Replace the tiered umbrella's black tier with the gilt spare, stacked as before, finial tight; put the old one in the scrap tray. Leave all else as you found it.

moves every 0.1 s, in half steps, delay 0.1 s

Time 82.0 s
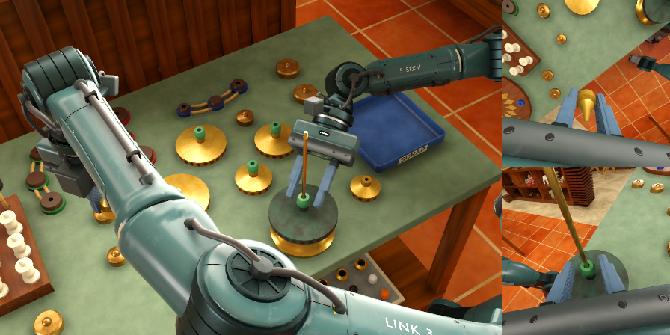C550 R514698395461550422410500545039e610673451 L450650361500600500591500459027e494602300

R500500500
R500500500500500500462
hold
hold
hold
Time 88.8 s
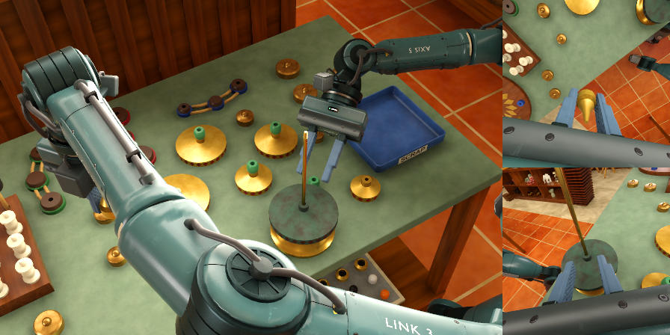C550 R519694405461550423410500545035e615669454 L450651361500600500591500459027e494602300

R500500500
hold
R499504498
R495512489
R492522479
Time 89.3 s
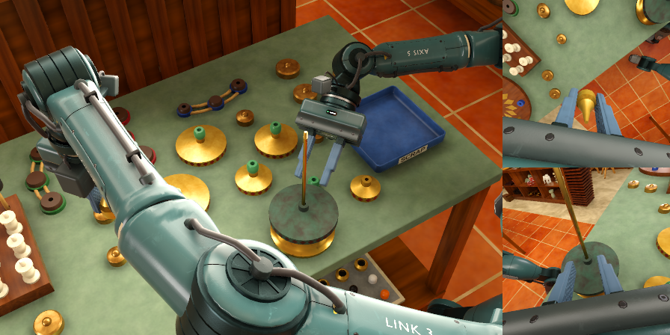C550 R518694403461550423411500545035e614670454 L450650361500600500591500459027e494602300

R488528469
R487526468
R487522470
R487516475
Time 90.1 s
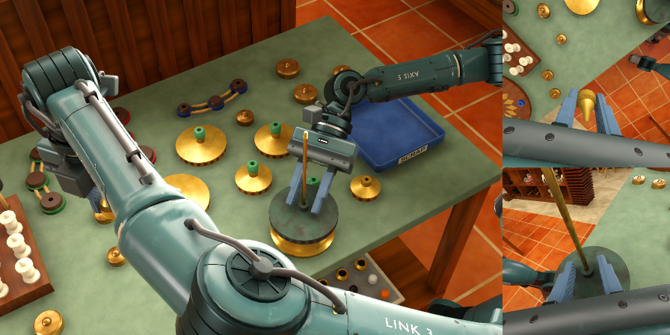C550 R514702394461550423410500545035e610674450 L450650361500600500591500459027e494602300

hold
hold
hold
hold
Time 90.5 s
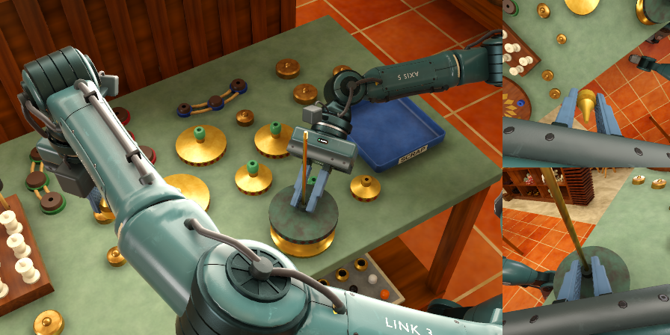C550 R514702394461550423410500545017e609674450 L450651361500600500591500459027e494602300

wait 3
R502476499
R502450499
R502418499
R501398502
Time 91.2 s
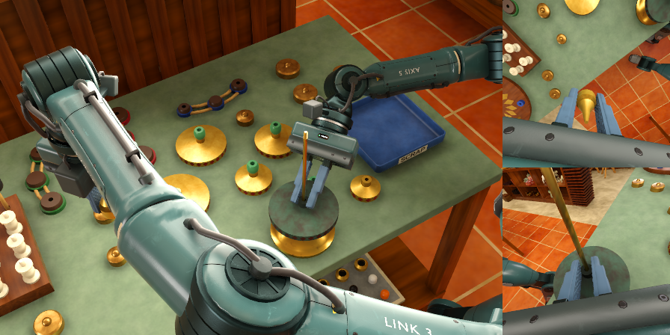C550 R514697394461550423411500545017e609672451 L450651361500600500591500459027e494602300

R501386502
R500386500
R502386499
R502386499
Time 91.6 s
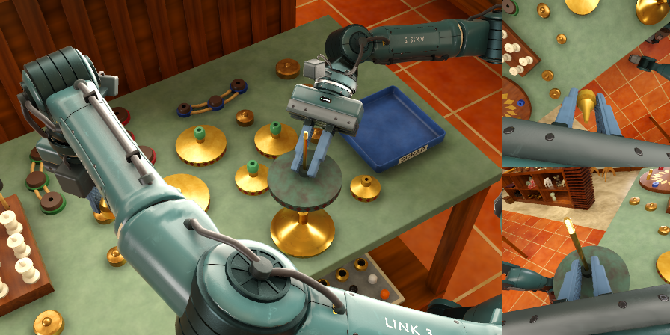C550 R514678394461551423410500545016e606664456 L450651361500600500591500460027e494602300

R502390499
R502394499
R502414499
R500438500
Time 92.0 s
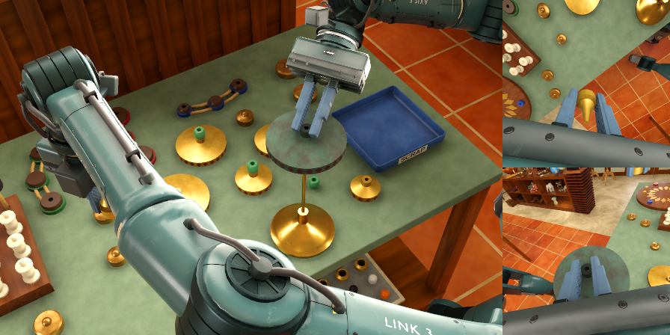C550 R514655394461550423411500545016e601655458 L450651361500600500591500459027e494602300

R498470501
R498490501
hold
hold
R514498517500502500500
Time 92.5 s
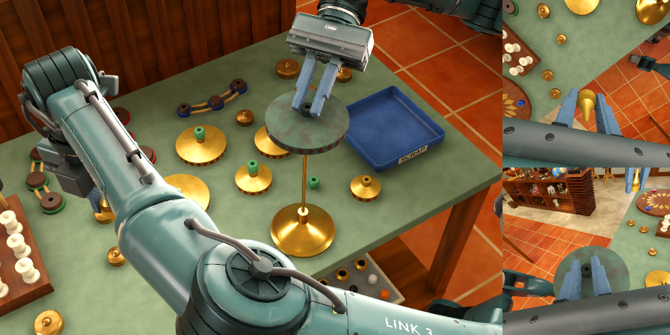C550 R515644394462550423410500544016e599651459 L450651361500600500591500459027e494602300

R529498538500504500500
R547500560500506500500
R559504574500508500500
R563512580499508498500e600490521
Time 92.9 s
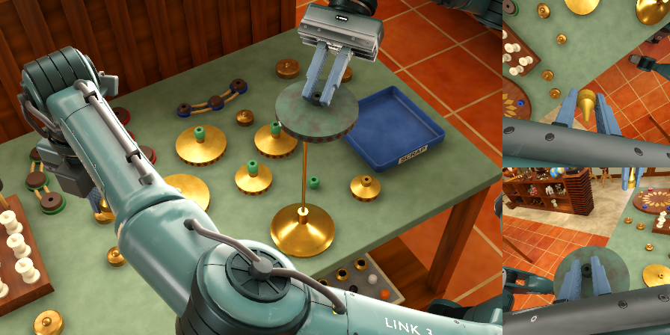C550 R520644401459550424412500547016e607651461 L450650361500600500591500459027e494602300

R563526580499508498500
R560544575500508500500
R555558569500508500500
R551568562500506500500
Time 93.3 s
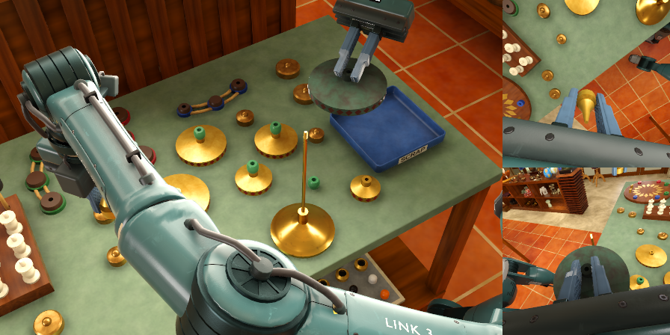C550 R533649417454550426415500553016e628649464 L450651361500600500591500459027e494602300

R547576560502506499500
R544580557502508499500
R544582557500508500500
R546582556500508500500
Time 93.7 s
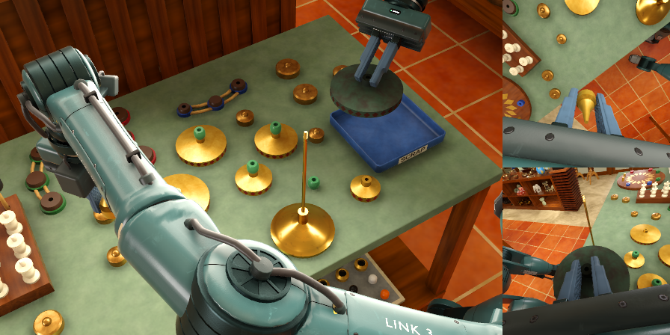C550 R542662429451550428417500556016e645647462 L450650361500600500591500459027e494602300

R546580556501508497500
R544580557501508497500
R543580555500506500500
R544580552500506500500
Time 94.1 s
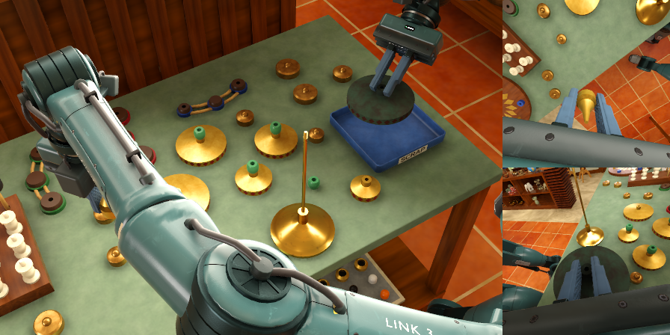C550 R553681442446550432422500562016e654642459 L450650361500600500591500459027e494602300

R543574551502506499500
R533558540502506499500
R522540528500504500500
R512522514
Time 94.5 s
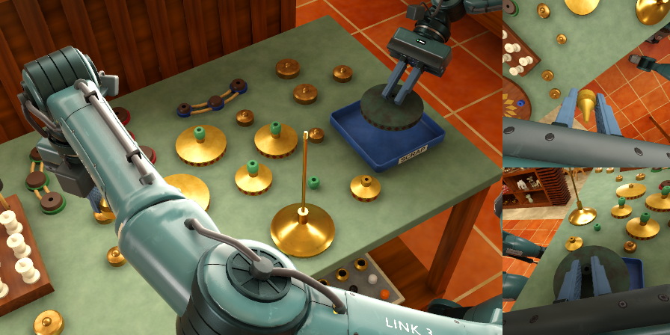C550 R561696452443550435424500565016e656642458 L450650361500600500591500459027e494602300

hold
hold
hold
hold
R492512498
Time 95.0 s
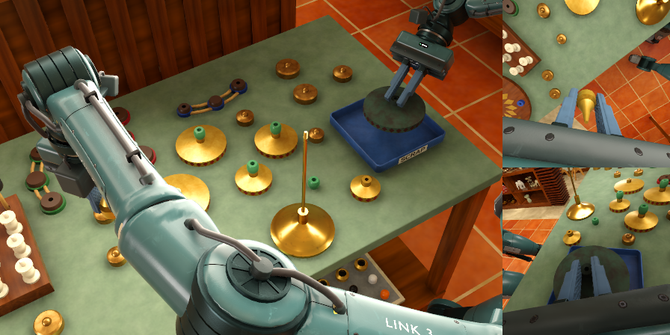C550 R563699454443550435425500566016e656643458 L450650361500600500591500460027e494602300

R484528499
R484546499
R491552501e482532498
R497544499500502500500
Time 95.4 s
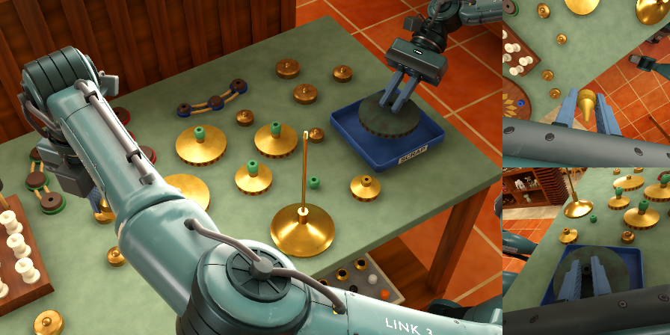C550 R560705454443550435425500566016e654649458 L450651361500600500591500459027e494602300

R498530501
R500520500
R500516500
hold
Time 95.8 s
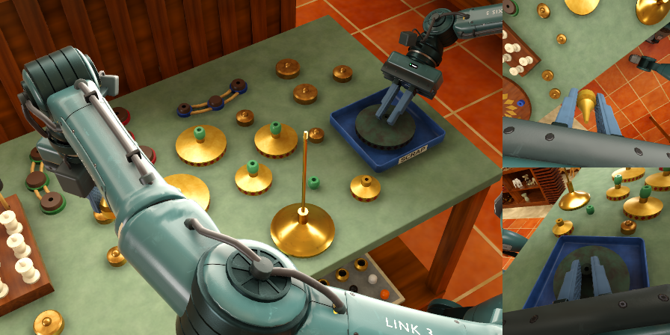C550 R560712454442550435425500567016e652653458 L450650361500600500591500459027e494602300

hold
hold
R502502499499500498518
hold
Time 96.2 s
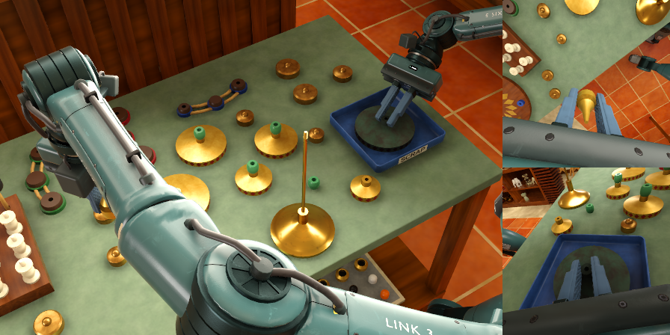C550 R560713454442550435425500567016e652653457 L450650361500600500591500459027e494602300

hold
hold
hold
hold
R503478505
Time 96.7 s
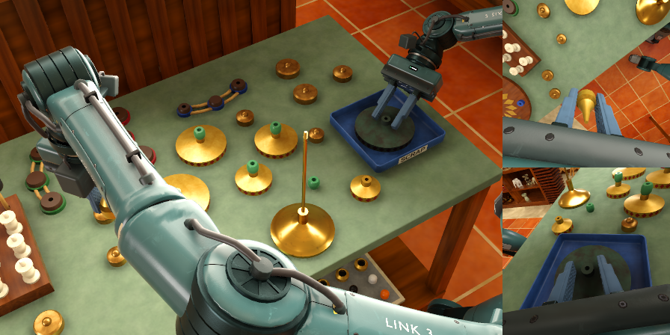C550 R560713454442550435425500567034e651653457 L450651361500600500591500460027e494602300

R507456510
R505434514
R494430512500502500500
R463450496500504500500
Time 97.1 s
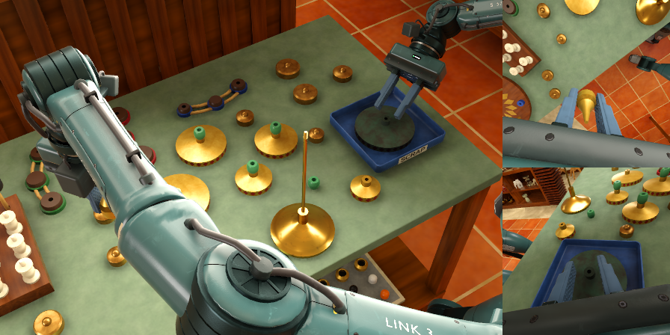C550 R561705455442550435425500567034e653648458 L450650361500600500591500459027e494602300

R431476477500508500500
R407492465500512500500
R399496460501512502500
R397500457501512502500
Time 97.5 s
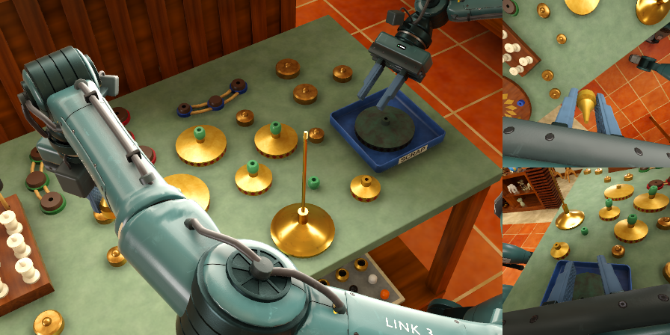C550 R549698452439550438429501570034e649651459 L450651361500600500591500459027e494602300

R397500457500512500500
R398500459500512500500
R398500459501512502500
R398500459501512502500
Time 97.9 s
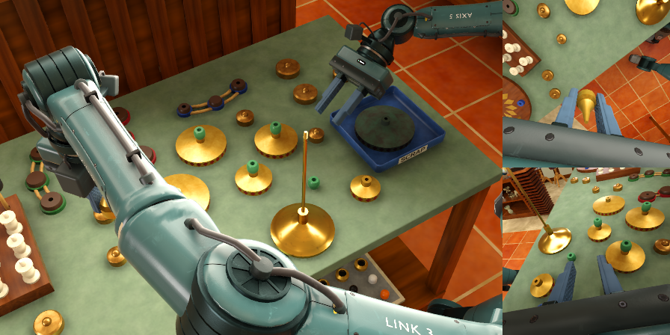C550 R527698444435550443435501576034e636660459 L450650361500600500591500459027e494602300

R398500459500512500500
R398500459500512500500
R398502459500512500500
R398502459500512500500
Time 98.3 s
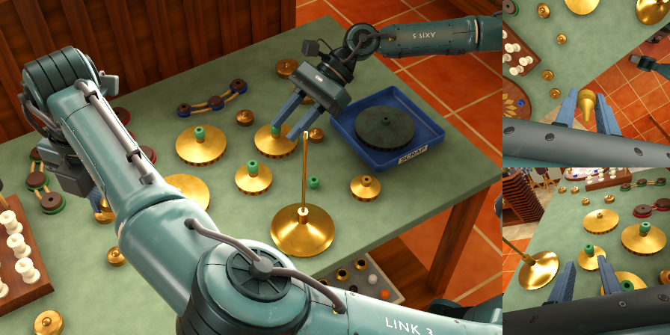C550 R505698435430550449441500581034e618666457 L450650361500600500591500459027e494602300

R398502459500514500500
R399502460500514500500e412496471
R401502459501512502500
R402502461501512502500
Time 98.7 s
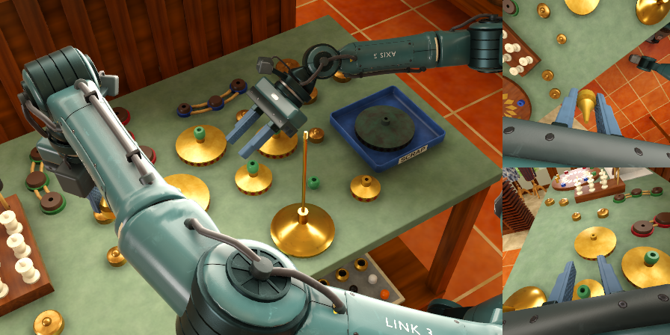C550 R484698427426550455448501586034e599667452 L450650361500600500591500459027e494602300

R405502461500512500500
R423502470500510500500
R449504479
R475504493502504499500
